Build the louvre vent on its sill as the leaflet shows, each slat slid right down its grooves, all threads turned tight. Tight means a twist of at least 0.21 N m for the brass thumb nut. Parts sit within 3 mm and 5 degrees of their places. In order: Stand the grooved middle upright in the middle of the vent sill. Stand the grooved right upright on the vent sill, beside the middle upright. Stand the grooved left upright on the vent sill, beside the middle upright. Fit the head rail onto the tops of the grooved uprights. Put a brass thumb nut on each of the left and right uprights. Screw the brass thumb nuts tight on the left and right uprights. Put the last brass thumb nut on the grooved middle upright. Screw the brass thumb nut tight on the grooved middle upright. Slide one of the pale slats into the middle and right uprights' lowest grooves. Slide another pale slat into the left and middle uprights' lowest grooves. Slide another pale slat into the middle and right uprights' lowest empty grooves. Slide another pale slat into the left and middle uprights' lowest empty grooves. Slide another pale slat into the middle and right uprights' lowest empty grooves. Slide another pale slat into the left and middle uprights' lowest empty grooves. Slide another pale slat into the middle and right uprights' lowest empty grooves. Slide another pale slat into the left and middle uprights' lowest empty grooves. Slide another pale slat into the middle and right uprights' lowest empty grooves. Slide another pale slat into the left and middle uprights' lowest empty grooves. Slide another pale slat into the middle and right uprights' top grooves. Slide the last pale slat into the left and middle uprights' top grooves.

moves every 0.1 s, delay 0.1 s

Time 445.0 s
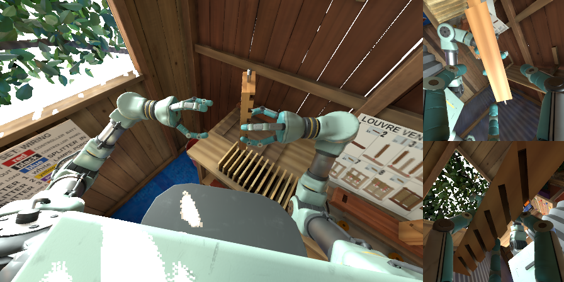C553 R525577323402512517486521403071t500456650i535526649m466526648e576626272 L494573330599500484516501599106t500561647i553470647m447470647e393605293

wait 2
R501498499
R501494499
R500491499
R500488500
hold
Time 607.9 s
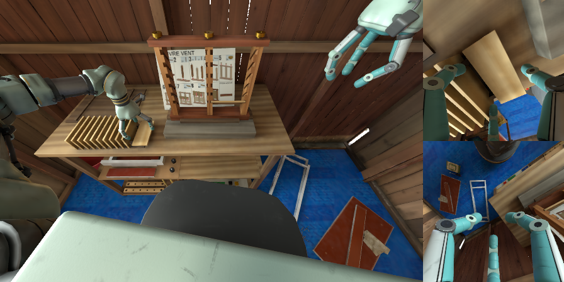C553 R581543334501600499456501590048t500467647i528516647m472516647e615502275 L412623363500600500600500503109t500563646i554469646m446469647e378545304

L501501499
hold
hold
L500499499
L500500499
L500501499
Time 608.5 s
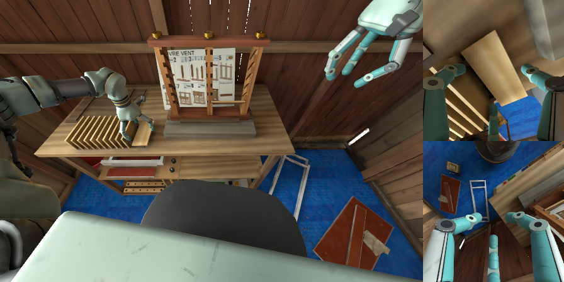C553 R581543334501600499456501590048t500467647i528516647m472516647e615502275 L412625363500600500600500503109t500563646i554469646m446469647e378545304

L501502499
L501502499
L501502499
L500501499
L501501498
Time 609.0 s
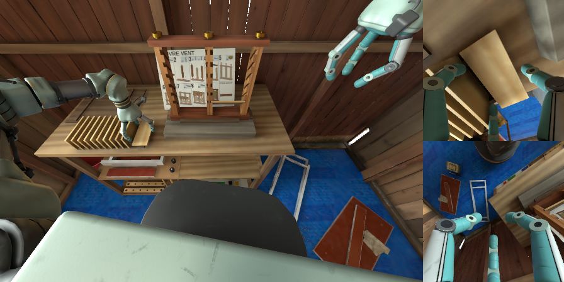C553 R581543334501600499456501590048t500467647i528516647m472516647e615502275 L412626363500600500600500503109t500563646i554469646m446469647e378546304

L501502498500501500500
L501502498
L500502499
L500502499
L500502499
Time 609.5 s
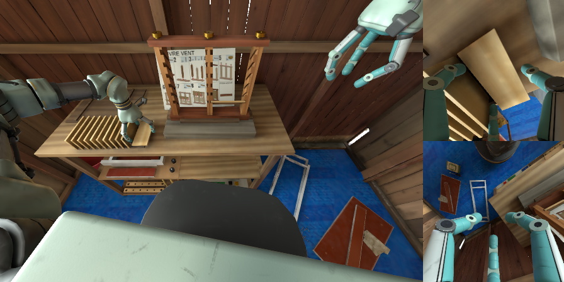C553 R581543334501600499456501590048t500467647i528516647m472516647e615502275 L412628363501600500600499502109t500563646i554469646m446469647e378547304

L501502499
L501501499
L501502499
hold
L500498499
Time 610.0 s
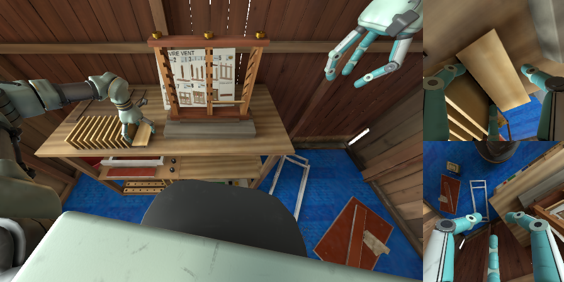C553 R581543334501600500456501590048t500467647i528516647m472516647e614502275 L412629363500600500600500502110t500563646i554469646m445468647e379547305

hold
hold
hold
hold
hold
Lt500490500i493504500m508504500
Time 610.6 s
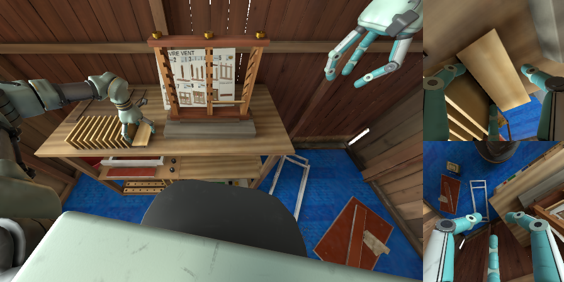C553 R581543334501600499456501590048t500467647i528516647m472516647e614502275 L412629363500600500600500502109t500563646i554469646m445469647e379547305

Lt500478501i485509501m515508501
Lt500490504i485508500m498499500
L500499499t500495504i486508499m514509499
Lt500496504i487511498m513511499
Lt500492503i489513498
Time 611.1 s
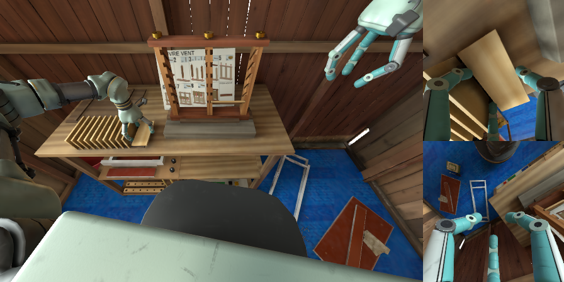C553 R581543334501600500456501590048t500467647i528516647m472516647e614502275 L412628363501600500600499502089t500553650i541473647m452471647e378547305

Lt500487502i490514498
Lt500484501i492515498m505506500
Li494517498
hold
hold
L501499498
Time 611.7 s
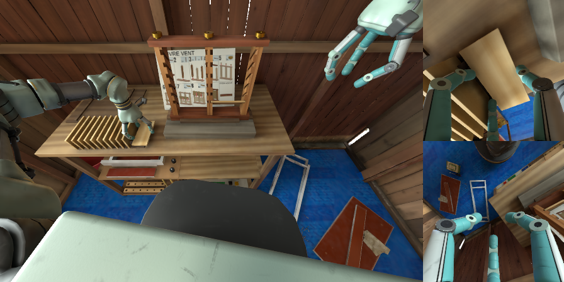C553 R581543334501600500456501590048t500467647i528516647m472516647e614502275 L412628363501600500600499503081t500555653i537477647m461475647e378547305

L501496498
L500493499
L500490499
L500491498t500494500i499493501
L501490499t500496500m502502500
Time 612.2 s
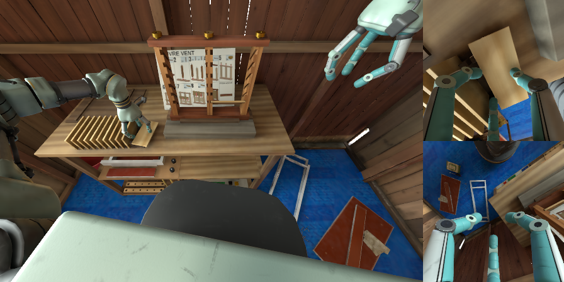C553 R581543334501600499456501590048t500467647i528516647m472516647e614502275 L412626363501600500600499502062t500541653i533491645m464480647e378546304

L501492499i504490501
hold
Lt500499500
hold
L500496499t500483494i495503501m506502500
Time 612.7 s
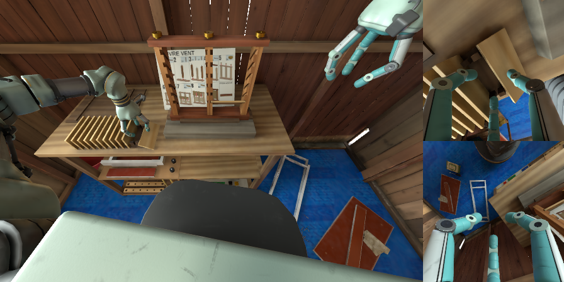C553 R581543334501600500456501590048t500467647i528516647m472516647e614502275 L412624363501600500600499502062t500538653i536479646m466481647e378545304

L500487499i490506501m512505500
L499477499i490506500m512506500
L494469499i489506500m511506500
L485468499i490506499m505503499
L471471499500499500500i495503500m504503500
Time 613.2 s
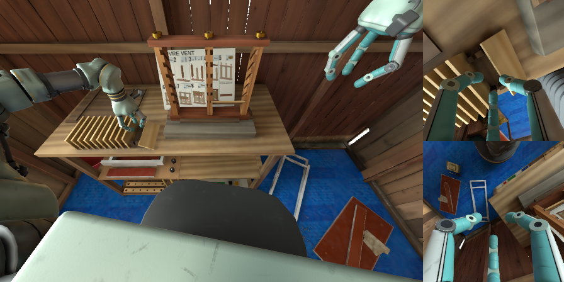C553 R581543334501600499456501590048t500467647i528516647m472516647e614502275 L411616363501600500600499502032t500521647i524486647m479488647e377542303

L465480499500498501500m501501500
L472497499i499501500m502501500
L486509499i497501500
L496510499
L500504499
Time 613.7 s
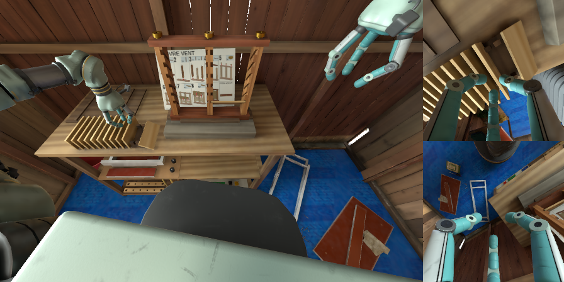C553 R581543334501600500456501590048t500467647i528516647m472516647e615502275 L400613363500600500600500504026t500521647i519489647m482489647e374541298

hold
hold
hold
L501504499
L501510499
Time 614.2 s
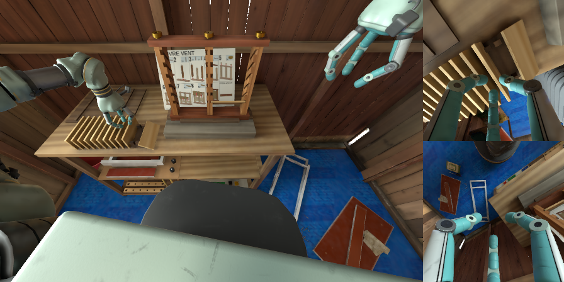C553 R581543334501600499456501590048t500467647i528516647m472516647e615502275 L400613363500600500600500504025t500521647i518489647m482490647e374541298

L501514498
L501513498
L501511499
L501509499
L501506499
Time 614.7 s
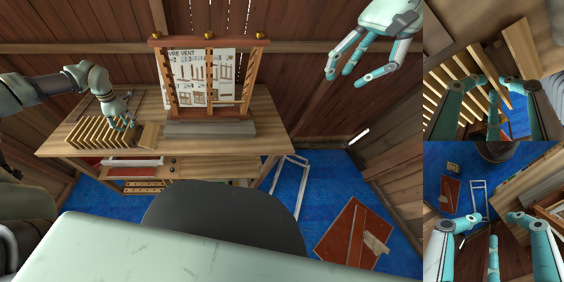C553 R581543334501600499456501590048t500467647i528516647m472516647e615502275 L400620363500600500600500504025t500521647i518489647m482490647e374544299

hold
hold
hold
L500498498t500496501i496503500m504502500
hold
Lt500496501m504502500
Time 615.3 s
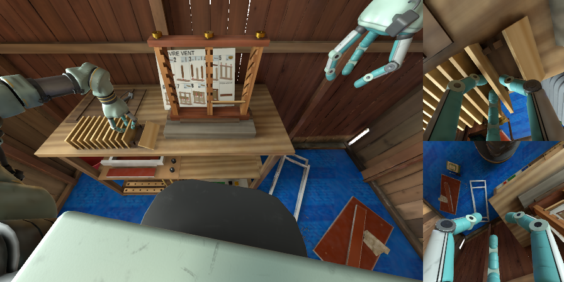C553 R581543334501600499456501590048t500467647i528516647m472516647e615502275 L400621363500600500600500504024t500520647i517490647m483490647e374544299

Lt500495500
Lt500494500
Lt500493499
Lt500492498
Lt500490496i499502499m501502499
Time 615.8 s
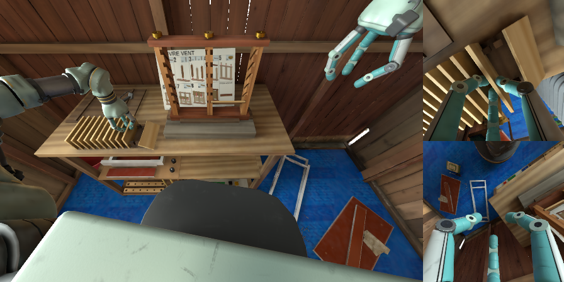C553 R581543334501600499456501590048t500467647i528516647m472516647e615502275 L400621363500600500600500504014t500513648i514492647m486491647e374544299

Lt500489495i499503499m501504499
Lt500488493i498505498m501506498
Lt500487493i498507498m502508498
Lt500487493i498509498m503509498
hold
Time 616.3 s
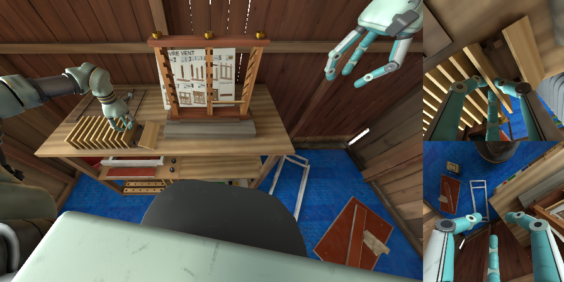C553 R581543334501600499456501590048t500467647i528516647m472516647e615502275 L400621363500600500600500504012t500509647i513490647m486490647e374544299

L501496499
L501487499
L502475499500501500500
L506464498501502500500
L514458496502505500500
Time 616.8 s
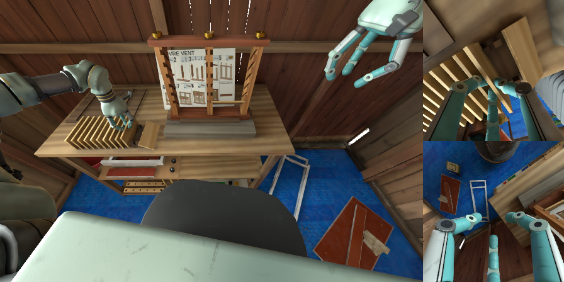C553 R581543334501600499456501590048t500467647i528516647m472516647e615502275 L400619363500600500600500504012t500509647i514490647m487490647e374543299

L529458492506513500500
L543460488511522501500
L552464485515530503500
L555466485518535506500
L555469487519537508500e506483503
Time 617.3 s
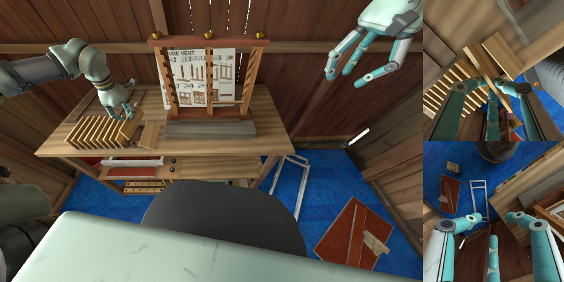C553 R581543334501600499456501590048t500467647i528516647m472516647e615502275 L411602361500600509599501485012t500509647i514490647m487490647e373537295

L554472490519538510500
L554476493519537512500
L554479496519537515500
L555481500520536517500
L556484503519535519500
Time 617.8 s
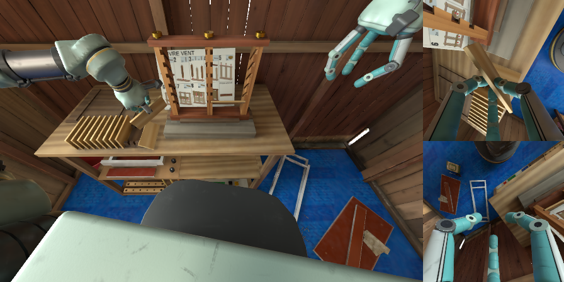C553 R581543334501600499456501590048t500467647i528516647m472516647e614502275 L437589357499591541570530435012t500509647i514490647m487490647e377529299

L559488506519533520500
L561490509518531522500
L560492511517526521500
L556493512514521518500
L541499512510513512500
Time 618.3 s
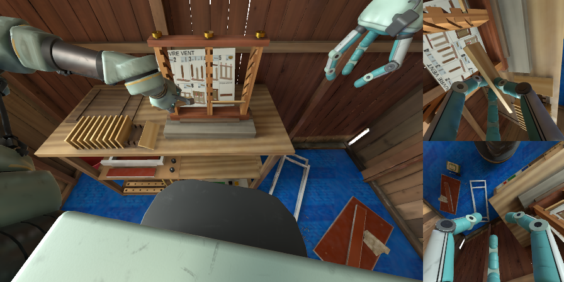C553 R581543334501600499456501590048t500467647i528516647m472516647e614502275 L463583362499575566517565426012t500509647i514490647m487490647e398518314

L525504512505507506500
L509505508
L502502504501501500500
hold
hold
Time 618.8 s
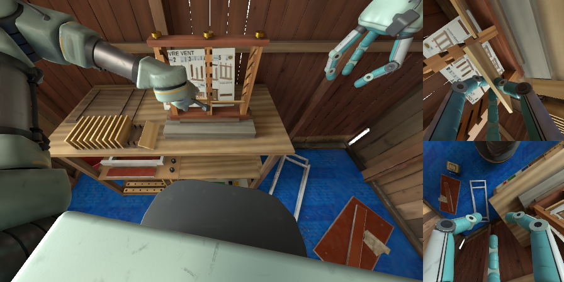C553 R581543334501600499456501590048t500467647i528516647m472516647e614502275 L475584366499569572501572431012t500509647i514490647m487490647e411516320

hold
hold
hold
hold
L498499499
hold
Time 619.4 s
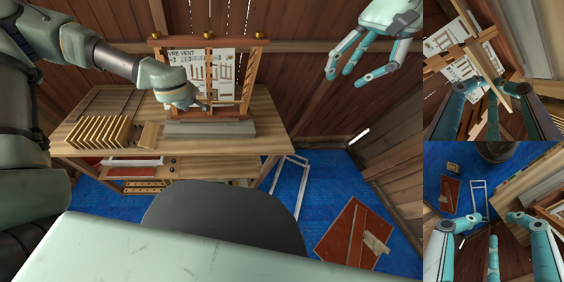C553 R581543334501600500456501590048t500467647i528516647m472516647e614502275 L475584367499569572501572431012t500509647i514490647m487490647e411516320

hold
hold
L499501502501501499500
L498503505503501498500
L498506508503502498500
L498507509503501499500
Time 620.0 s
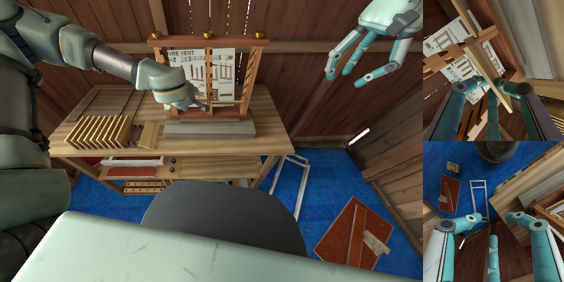C553 R581543334501600500456501590048t500467647i528516647m472516647e614502275 L474585368500568573501573432012t500509647i514490647m487490647e409517320

L499509510
L499511510
L500513511
L500516512
L500518515
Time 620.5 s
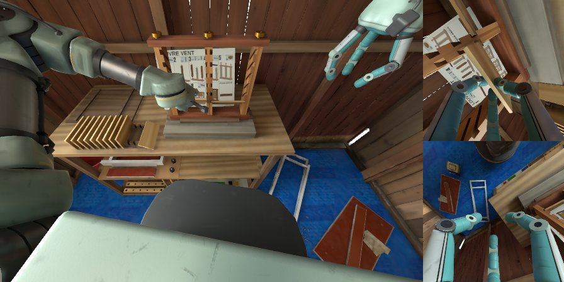C553 R581543334501600500456501590048t500467647i528516647m472516647e614502275 L474589372502566575501575434012t500509647i514490647m487490647e409522322

L499520518
L499518518
L499516516
L499510510
hold
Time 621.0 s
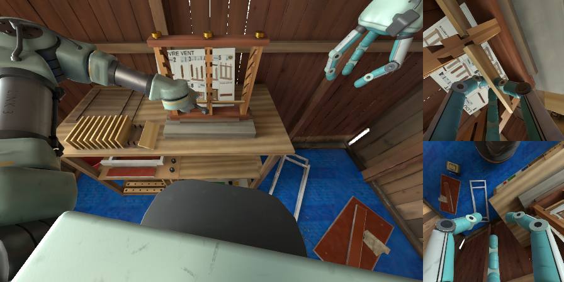C553 R581543334501600500456501590048t500467647i528516647m472516647e614502275 L474598380502566575501575434012t500509647i514490647m487490647e410529325

hold
hold
L499499499t500490495i498505498m503505498
L499500500t500497498i499502499m501502499
Lt500501500i501500500m499500500
L499498498t500502500i502499500m498499500
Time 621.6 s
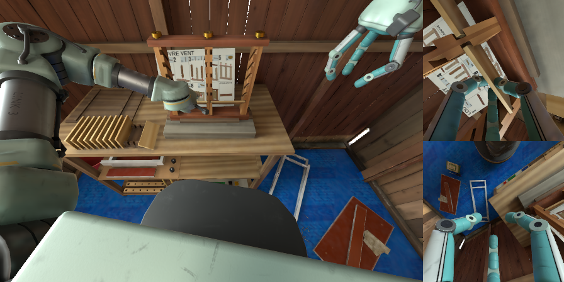C553 R581543334501600500456501590048t500467647i528516647m472516647e614502275 L474600382502566575501575434013t500510647i514490647m487490647e411530325

L499490490t500503500i503499500m496499500
L497482481500500499500t500504500i504498500m495498500
L486479475498498497500t500509499i507498499m493498499
L471483474496494494500i503500499m497500499
L454493480491488488500i500502500m500501500
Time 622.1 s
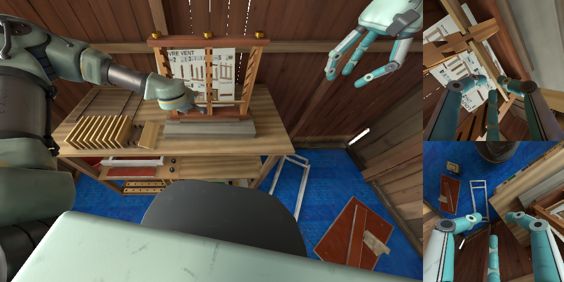C553 R581543334501600499456501590048t500467647i528516647m472516647e614502274 L473595377502566575502575433024t500516647i518488647m482488647e408527323

L444503486486481482500i498502500m501502500
L438509492482475478500
L438511493480471478500m501501500
L441510494479468479500
L444509493479467480500
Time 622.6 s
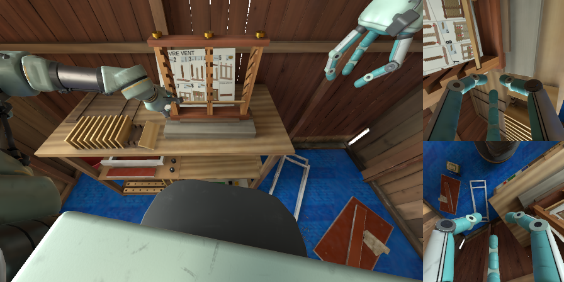C553 R581543334501600500456501590048t500467647i528516647m472516647e615502275 L449597370501580560540554426026t500521646i518489647m482489647e386532309

L446508493479465482500
L445509493479464485500
L445510494479463488500e490505489
L443510494479463490500e493504492
L441510493480463492500e495502494
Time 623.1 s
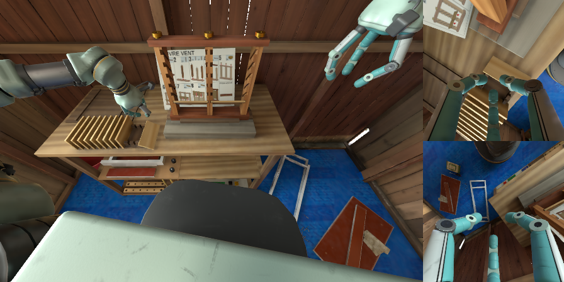C553 R581543334501600500456501590048t500467647i528516647m472516647e614502275 L424602367501595531585516450026t500521646i518489647m482490647e375537299

L439511492481464495500
L441512492484468497500
L446513493487475499500
L463517495492485500500
L480519497496493501500
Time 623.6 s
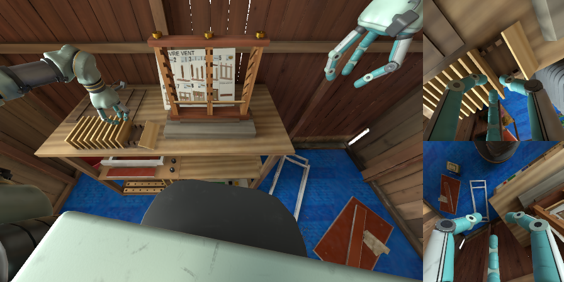C553 R581543334501600500456501590048t500467647i528516647m472516647e615502275 L396609363501600502600499500026t500521646i518489647m482490647e372539295

L495514498
hold
hold
hold
hold
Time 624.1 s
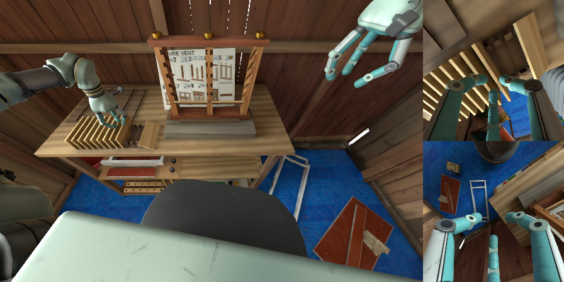C553 R581543334501600499456501590048t500467647i528516647m472516647e615502275 L393614362500600500600500504026t500521646i518489647m482490647e372542296

hold
hold
L502498499
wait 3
L501504499
L501510499
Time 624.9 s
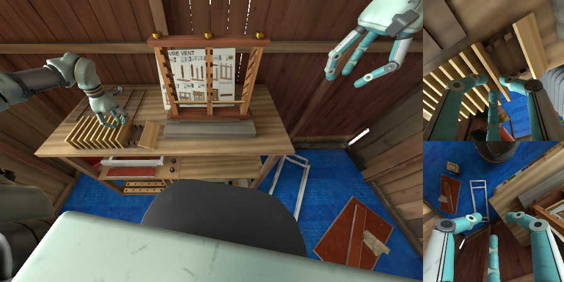C553 R581543334501600499456501590048t500467647i528516647m472516647e615502275 L393613363500600500600500504026t500521646i518489647m482490647e372541296

L501514499
L501513499
L501511499
L501509499
L501505499
